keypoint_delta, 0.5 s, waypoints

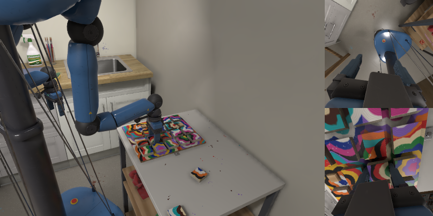R -13 698 896, 1 100 0, 44 0 -90, 58. L -573 637 1043, 0 100 0, 83 0 -56, 94. Base. Camera 1571, 2 49 87, 100 -5 0

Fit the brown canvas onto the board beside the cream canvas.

R502472495496501498499501500 L500500500 B500500500
